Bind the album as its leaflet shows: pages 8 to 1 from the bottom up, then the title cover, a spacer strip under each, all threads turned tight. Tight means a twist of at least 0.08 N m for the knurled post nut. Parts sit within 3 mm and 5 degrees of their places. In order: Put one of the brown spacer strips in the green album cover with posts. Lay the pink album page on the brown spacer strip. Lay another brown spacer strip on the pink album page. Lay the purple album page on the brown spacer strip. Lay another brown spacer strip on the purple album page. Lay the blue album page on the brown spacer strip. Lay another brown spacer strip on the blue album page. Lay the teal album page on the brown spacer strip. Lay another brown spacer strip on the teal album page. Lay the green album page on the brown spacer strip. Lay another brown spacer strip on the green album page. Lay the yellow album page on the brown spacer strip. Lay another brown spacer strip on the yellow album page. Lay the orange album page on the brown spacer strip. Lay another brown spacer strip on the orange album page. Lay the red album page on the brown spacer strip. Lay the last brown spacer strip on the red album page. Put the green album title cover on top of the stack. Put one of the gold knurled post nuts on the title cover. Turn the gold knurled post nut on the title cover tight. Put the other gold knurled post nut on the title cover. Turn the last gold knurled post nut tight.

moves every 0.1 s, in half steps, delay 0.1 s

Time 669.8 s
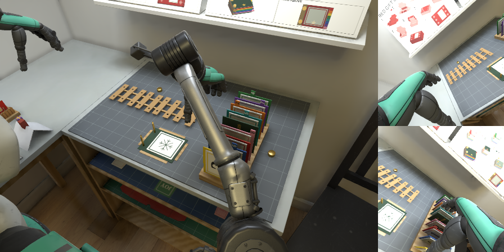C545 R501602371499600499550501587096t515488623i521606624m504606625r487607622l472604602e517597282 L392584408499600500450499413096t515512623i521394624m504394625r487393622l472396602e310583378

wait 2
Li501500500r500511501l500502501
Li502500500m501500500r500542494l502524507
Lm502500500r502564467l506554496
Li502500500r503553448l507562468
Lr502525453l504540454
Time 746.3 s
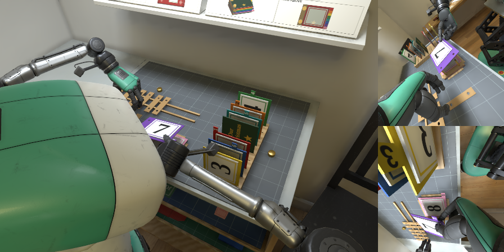C545 R475641375474516595494598482000t515539624i516554625m507545563r490543556l478541551e549611280 L438644424500600500413500549034t515478624i524429625m506429625r490459566l478461559e363592379

hold
hold
R500500500504502495500
R500502500508502492500
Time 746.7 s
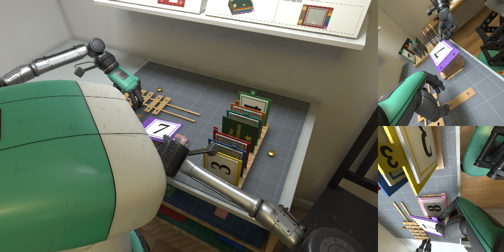C545 R476641375475515596495598483000t515539624i516554625m507545563r490543556l478541551e549611280 L439645424499600500413500549034t515478624i524429625m506429625r490459566l478461559e363592379

R500504500510502487500
R501506498511502483500
R501504498511502483500
R502504501510502487500
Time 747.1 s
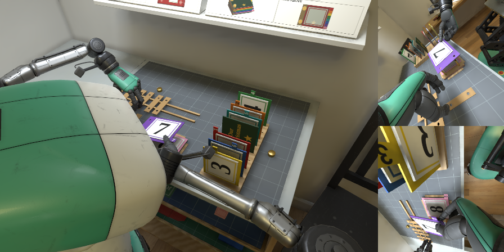C545 R476641375477511597504599490000t515539624i516554625m507545563r490543556l478541551e548611281 L439645424499600500413500549034t515478624i524429625m506429625r490459566l478461559e363592379

R502502501506502492500
R500502500502502494500
hold
hold
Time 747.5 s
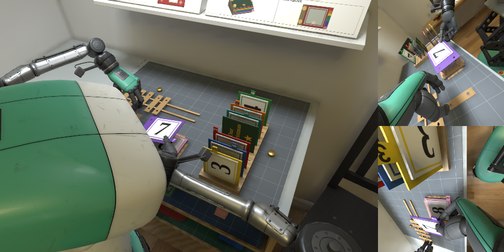C545 R476642376479509597510599493000t515539624i516554625m507545563r490543556l478541551e548611282 L439645424499600500413500549034t515478624i524429625m506429625r490459566l478461559e363592379

hold
R501500498501502503500
Rt503513496
R498504499501502503500
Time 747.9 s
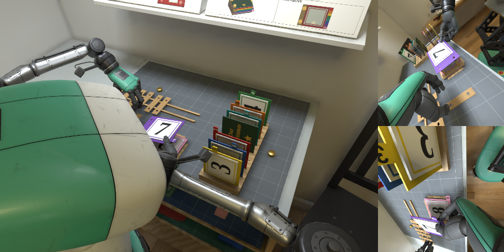C545 R476642375480508598509599493000t515539624i516554625m507545563r490543556l478541551e548612282 L439645424499600500413500549034t515478624i524429625m506429625r490459566l478461559e363592379

R498506499
R500508500
R500510500
R500512500
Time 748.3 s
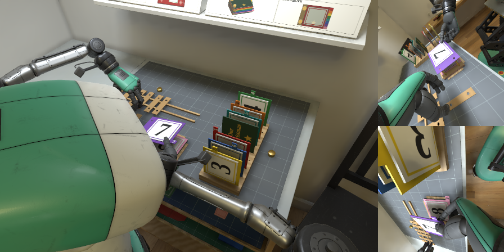C545 R476644376480508598509599494000t515539624i516554625m507545563r490543556l478541551e547613282 L439645424499600500413500549034t515478624i524429625m506429625r490459566l478461559e363592379

R500512500498500499500
R500514500
R498516499499500497500
hold
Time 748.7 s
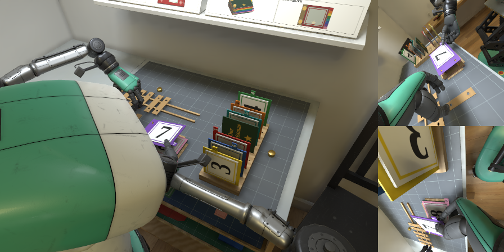C545 R476647376480509598509599493000t515539624i516554625m507545563r490543556l478541551e547614282 L439645424499600500413500549034t515478624i524429625m506429625r490459566l478461559e363592379

hold
R501500498
hold
R500500500 L498500499
R500506500499500497500e498492504 L496506494
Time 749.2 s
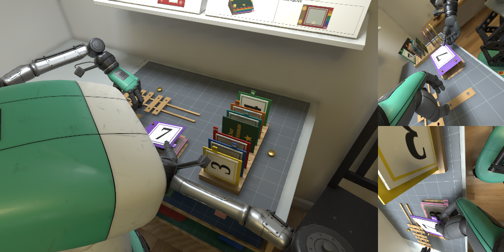C545 R476648375480509598510599493000t515539624i516554625m507545563r490543556l478541551e547615282 L439645424499600500413500549034t515478624i524429625m506429625r490459566l478461559e363592379

R500512500497500497500 L494514489
R500516500497500497500 L492530484
R500520500497500497500t502510497i502491497 L492542482502500501500
R500516500t501503499i501497499 L495542485
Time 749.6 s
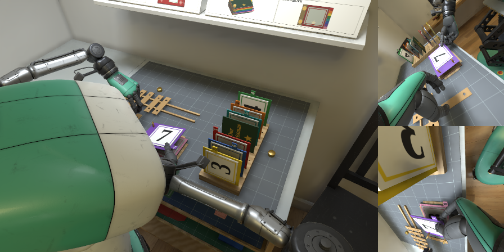C545 R476651375481512597513599491000t515539624i516554625m507545563r490543556l478541551e546615284 L437651421499600500413499549034t515478624i524429625m506429625r490459566l478461559e361591377

R500512500499500497500t500499500i500501500 L497534492
Ri499501500 L497520497
R498502499t500498500i499502500 L498510499
Rt500498500i500502500
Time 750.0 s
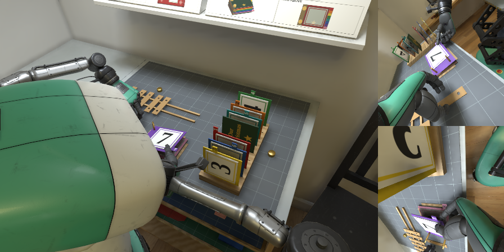C545 R476653376481512597514599490000t515537625i516556626m507545563r490543556l478541551e546615284 L437656420499600501413499549034t515478624i524429625m506429625r490459566l478461559e361591376

R499500497t500494500i499506500m500500502r500499501l500499501 L500500500
R502498490t500495500m500500504r500500503l501498503
R505496478m500499504r500499504l501498505
R507494462m500497505r500498507l500499503
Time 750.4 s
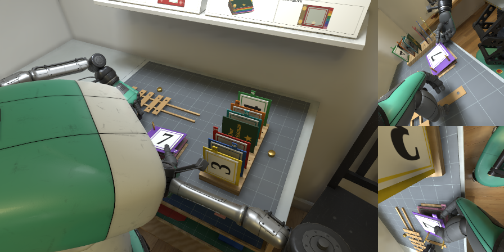C545 R476653374481512597514599490006t515532624i515561626m507545566r490542558l478540553e546616283 L437656420499600501413499549034t515478624i524429625m506429625r490459566l478461559e361591376

R510488450501500498500t500501500i500499500m500498505l500500502
R511462457500494494500r500499504l500500502e522468468
R514436471501486487500r500500502e523442471
R513426484501476483500m500500502r500500502e519432469
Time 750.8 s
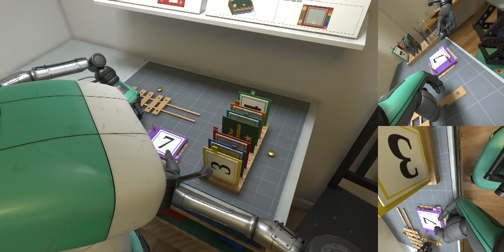C545 R478647365478513597517598491005t515533624i515561626m507542571r490540564l478539556e550613277 L437656420499600501413499549034t515478624i524429625m506429625r490459566l478461559e361591376

R514426493501472481500l500500502e516434466
R516430498502470479500m500501502
R515436500501470477500
R515440500501470477500l501500501 L500500500
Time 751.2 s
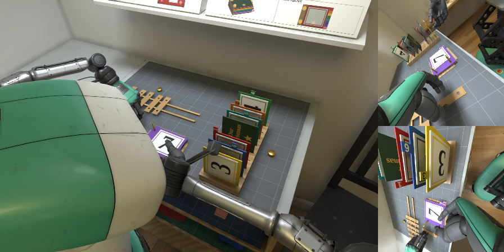C545 R481631363459517589534594498004t515533624i515561626m507543573r490540566l478539558e554596269 L437656420499600501413499549034t515478624i524429625m506429625r490459566l478461559e361591376

R516444502503470477500m499501501
R517448501503470477500
R520450498504470476500l500500501
R521454496504472476500
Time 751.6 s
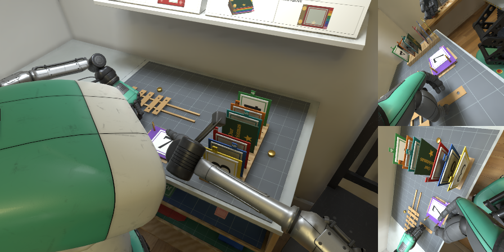C545 R484620363444524579549587509005t515533625i515561626m506544574r490540566l479539559e555589262 L437656420499600501413499549034t515478624i524429625m506429625r490459566l478461559e361591377

R522460494504472476500
R526466494504472474500
R529470493506472474500e502488470
R532474492507474473500e503488467
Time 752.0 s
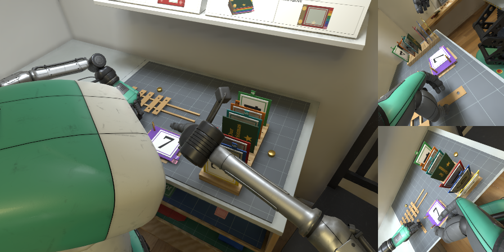C545 R488613361435532569560577521005t515533625i515561626m506544574r490540566l479539560e555586258 L437656420499600501413499549034t515478624i524429625m506429625r490459566l478461559e361591377

R533480488507476473500
R537484485507476473500
R539490484509476473500
R541494485509476473500
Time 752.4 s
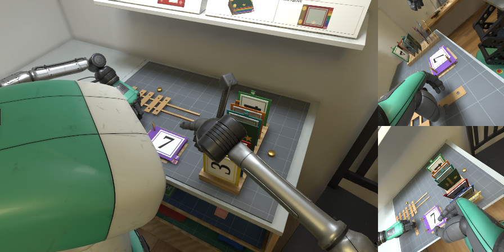C545 R497609358430543557569561539005t515533625i515561626m506544574r490540566l479539560e556586248 L437656420499600501413499549034t515478624i524429625m506429625r490459566l478461559e361591376

R543496485510476472500
R547498485510476472500
R549500486511474474500
R552504485511474474500
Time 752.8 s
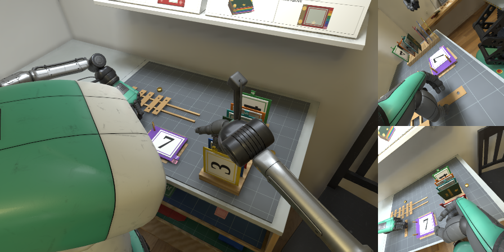C545 R505609355430552549571546553005t515533625i515561626m506544574r490540566l479539560e557588243 L437656420499600501413499549034t515478624i524429625m506429625r490459566l478461559e361591376

R554506486511476474500
R558510485512476472500
R560514486513476473500
R562516487513476475500
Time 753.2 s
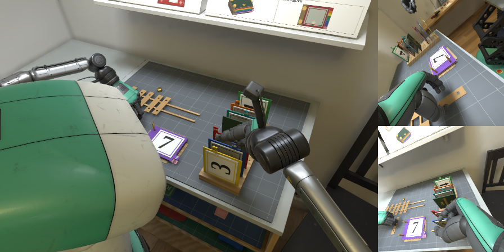C545 R517612352433562541567527569005t515533625i515561626m506544574r490540566l479539560e557593235 L437656420499600501413499549034t515478624i524429625m506429625r490459566l478461559e361591376

R564520488513476475500
R561526489513474475500
R553532492511476474500
R533538499509480478500e499516491
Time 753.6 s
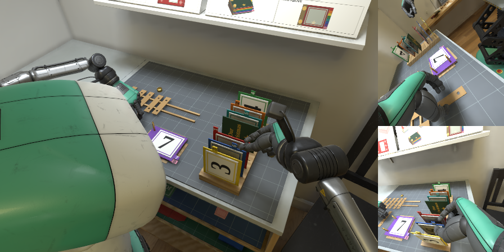C545 R531617349437570535556509582005t515533625i515561626m506544574r490540566l479539560e557599229 L437656420499600501413499549034t515478624i524429625m506429625r490459566l478461559e361591376

R513542505508486486500
R500530506506492492500
R496514505
hold
